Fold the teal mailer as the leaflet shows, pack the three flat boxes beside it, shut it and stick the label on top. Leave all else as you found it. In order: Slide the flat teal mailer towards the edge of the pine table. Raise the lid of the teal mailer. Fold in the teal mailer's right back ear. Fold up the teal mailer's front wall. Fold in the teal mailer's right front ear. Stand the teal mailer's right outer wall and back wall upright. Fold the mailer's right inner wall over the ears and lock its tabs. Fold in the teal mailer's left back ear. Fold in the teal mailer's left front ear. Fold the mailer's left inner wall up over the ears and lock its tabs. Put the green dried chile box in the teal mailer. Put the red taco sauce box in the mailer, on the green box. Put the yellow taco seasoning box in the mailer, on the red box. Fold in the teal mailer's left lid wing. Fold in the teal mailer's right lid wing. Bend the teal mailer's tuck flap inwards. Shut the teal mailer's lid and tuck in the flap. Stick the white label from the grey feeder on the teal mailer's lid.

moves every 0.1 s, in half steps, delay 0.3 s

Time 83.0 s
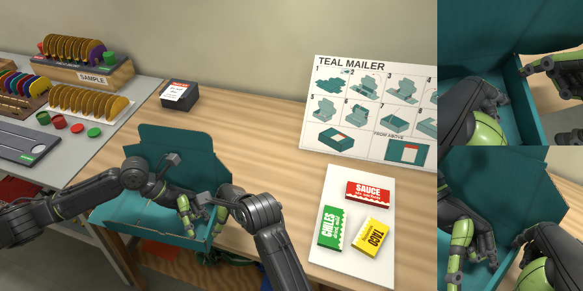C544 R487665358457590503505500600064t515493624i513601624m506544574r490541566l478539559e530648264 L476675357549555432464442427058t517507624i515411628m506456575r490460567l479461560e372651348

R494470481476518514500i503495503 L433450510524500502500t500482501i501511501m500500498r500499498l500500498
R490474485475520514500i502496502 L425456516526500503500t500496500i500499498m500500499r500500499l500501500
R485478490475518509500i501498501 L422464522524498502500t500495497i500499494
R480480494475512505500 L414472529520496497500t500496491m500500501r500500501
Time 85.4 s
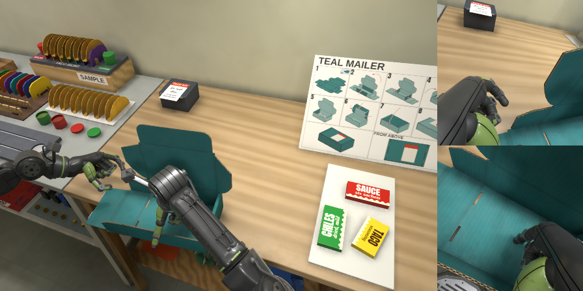C544 R453676356468588465525543587071t515488623i514604624m506544574r490541566l478539559e511646296 L413668395572565474473492404039t515491616i515416617m506456575r490460566l478461559e315639334

hold
Ri502504499
Ri502504499 L504498497
hold
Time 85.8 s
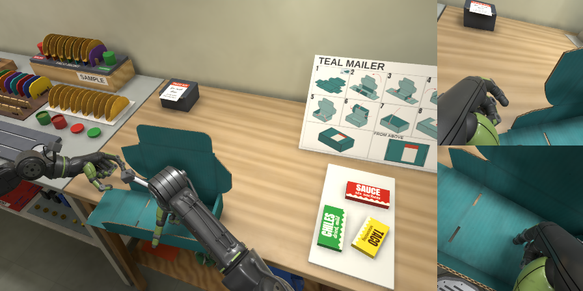C544 R453676356469589466525542587071t515488623i514603624m506544574r490541566l478539559e511646296 L414668395572565474473491404039t515491616i515416617m506456575r490460566l478461559e315639334

Ri502505498
hold
Ri502506498
hold
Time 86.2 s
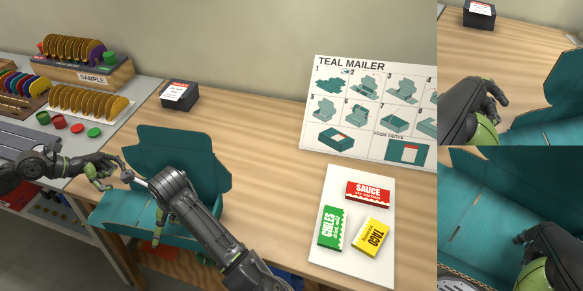C544 R453676356469589466525542587071t515488623i515604624m506544574r490541566l478539559e511646296 L414668395572565474473491404039t515491616i515416617m506456575r490460566l478461559e315639334

R501516494
R501524494i503507497
R501526494
Ri503509497
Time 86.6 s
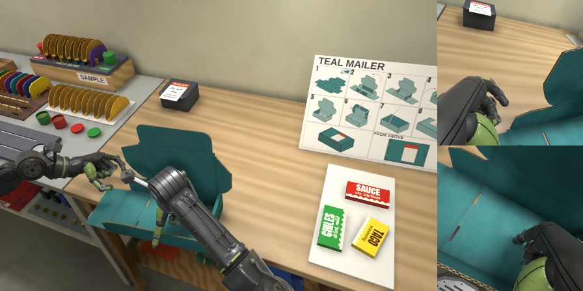C544 R453676356469589466525542587071t515488623i515604624m506544574r490541566l478539559e511646296 L414668395572565474473491404039t515491616i515416617m506456575r490460566l478460559e315639334

hold
Ri503510496
Ri503511496
hold
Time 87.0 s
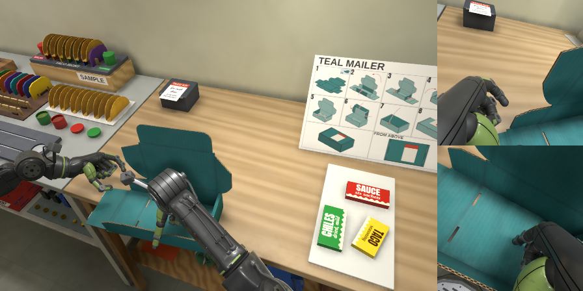C544 R453676356469589468526540588070t515488623i515602625m506544574r490541566l478539559e511647296 L414668395572565474473492404039t515491616i515416617m506456575r490460566l478461559e315639334

Ri503512495
hold
Ri503512495
hold
Ri503513495
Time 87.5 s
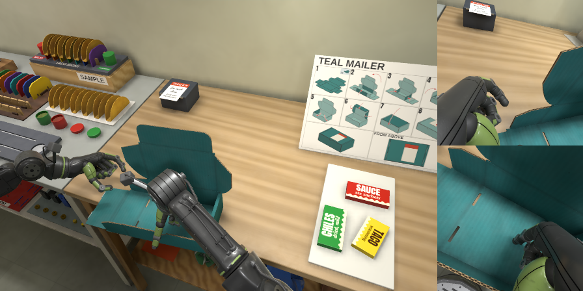C544 R453676356469590468526540588071t515488623i515603624m506544574r490541566l478539559e511647296 L414668395572565474473492404039t515491616i515416617m506456575r490460566l478461559e315639334

hold
Ri503514494
hold
hold
Ri503514494
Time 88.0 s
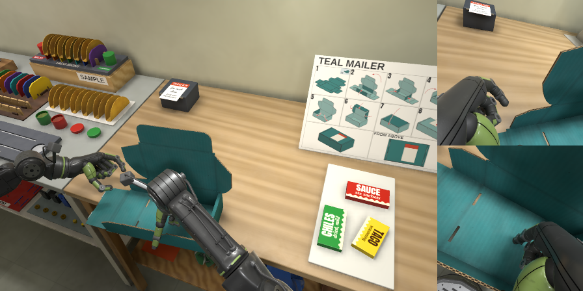C544 R453676356469590468526540588071t515488623i515604624m506544574r490541566l478539559e511647296 L414668395572565474473492404039t515491616i515416617m506456575r490460566l478461559e315639334

R501524498
Ri504514494
Ri504515494
hold
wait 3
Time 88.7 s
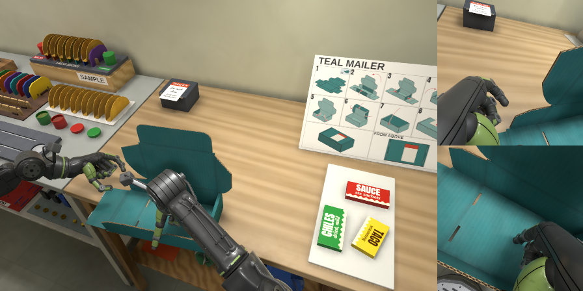C544 R453676356469590468526540588071t515488623i515604624m506544574r490541566l478539559e511647296 L414668395572565474473492404039t515491616i515416617m506456575r490460566l478460559e315639334

Ri504515493
hold
Ri505515493
Ri504514495
Ri504512496
Ri504509498
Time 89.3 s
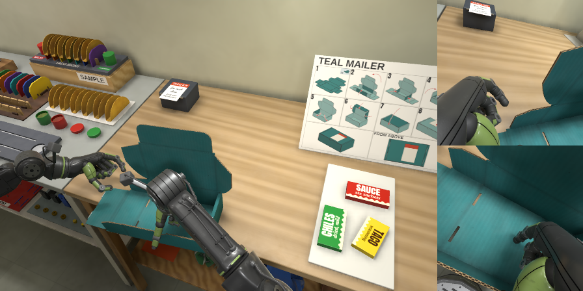C544 R453676356469590468526540588071t515488623i515605623m506544574r490541566l478539559e511647296 L414668395572565474473492404039t515491616i515416617m506456575r490460566l478460559e315639334

Ri504507499
Ri504504500 L515506497496500503500
Ri504502500 L538516489492500507500
Ri504502500 L546518475493500510500
Ri504500500 L535512460
Ri503500501 L519506449504500505500
